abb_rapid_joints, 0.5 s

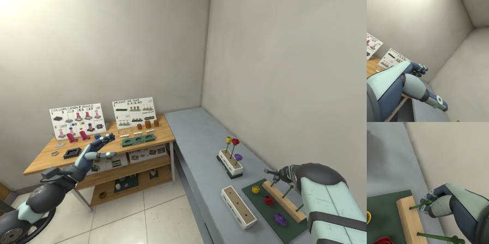R joints 103 16 -25 63 -9 -4 23, 613 -481 108, -1 0 -100, 83 -56 -1, 1, tips 12 32 104, 20 46 106, 5 45 105, -9 34 53. L joints 142 119 48 136 10 7 -16, 456 304 460, 56 -82 9, -81 -57 -14, 81, tips 13 10 103, 18 -89 104, 3 -89 105, -11 -90 102. Torso joints 833. Base. Camera 144 9 769, 84 8 -53, 10 -100 0
T_ROB_R: MoveAbsJ [103.0,15.8,-24.7,63.3,-8.9,-3.9,22.9], vmax, fine, tool0;
T_ROB_R: g_MoveTo 0.9;
T_ROB_R: Set_thumb [12.3,31.7,104.5];
T_ROB_R: Set_index [20.2,45.7,105.7];
T_ROB_R: Set_middle [5.2,44.6,105.1];
T_ROB_R: Set_ring [-8.7,34.4,52.8];
T_ROB_L: MoveAbsJ [142.2,119.0,47.8,135.6,9.8,6.9,-15.8], vmax, fine, tool0;
T_ROB_L: g_MoveTo 80.6;
T_ROB_L: Set_thumb [12.6,10.3,103.3];
T_ROB_L: Set_index [17.8,-89.0,104.3];
T_ROB_L: Set_middle [3.3,-89.5,105.3];
T_ROB_L: Set_ring [-10.6,-90.1,102.1];
Set_torso [833.2];
Set_base [0.0,0.0,0.0];

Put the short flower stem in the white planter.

T_ROB_R: MoveAbsJ [115.5,12.3,-27.4,75.8,-9.8,-4.7,20.5], vmax, fine, tool0;
T_ROB_R: g_MoveTo 0.2;
T_ROB_R: Set_thumb [12.7,33.0,104.1];
T_ROB_R: Set_index [19.8,44.3,105.2];
T_ROB_R: Set_middle [5.2,44.5,105.1];
T_ROB_R: Set_ring [-8.7,33.6,53.7];
